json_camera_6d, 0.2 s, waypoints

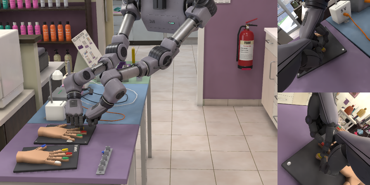R -267 166 1896, 4 97 24, 14 24 -96, 2, tips 15 34 108, 22 56 110, 5 45 63, -12 43 56, -28 40 50. L -190 158 1880, 5 90 43, 100 -1 -9, 0, tips 27 -83 88, 27 -117 118, 5 -41 64, -11 -37 59, -27 -37 55. Base. Camera 739, -2 -95 -30
{"right": {"position": [-0.267, 0.166, 1.896], "rotation": [0.990, -0.070, 0.125, 0.139, 0.236, -0.962], "gripper": 0.002, "thumb": [0.015, 0.034, 0.108], "index": [0.022, 0.056, 0.110], "middle": [0.005, 0.045, 0.063], "ring": [-0.012, 0.043, 0.056], "little": [-0.028, 0.040, 0.050]}, "left": {"position": [-0.190, 0.158, 1.880], "rotation": [0.075, -0.433, 0.898, 0.996, -0.010, -0.088], "gripper": 0.000, "thumb": [0.027, -0.083, 0.088], "index": [0.027, -0.117, 0.118], "middle": [0.005, -0.041, 0.064], "ring": [-0.011, -0.037, 0.059], "little": [-0.027, -0.037, 0.055]}, "base": [0.000, 0.000, 0.000]}

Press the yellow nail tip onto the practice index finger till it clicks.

{"right": {"position": [-0.263, 0.170, 1.900], "rotation": [0.989, -0.075, 0.124, 0.139, 0.239, -0.961], "gripper": 0.000, "thumb": [0.019, 0.046, 0.103], "index": [0.021, 0.043, 0.102], "middle": [0.005, 0.045, 0.064], "ring": [-0.012, 0.043, 0.056], "little": [-0.028, 0.040, 0.051]}, "left": {"position": [-0.185, 0.168, 1.888], "rotation": [0.065, -0.434, 0.898, 0.993, -0.058, -0.100], "gripper": 0.000, "thumb": [0.027, -0.083, 0.088], "index": [0.027, -0.111, 0.121], "middle": [0.005, -0.040, 0.064], "ring": [-0.011, -0.038, 0.059], "little": [-0.027, -0.037, 0.055]}, "base": [0.000, 0.000, 0.000]}
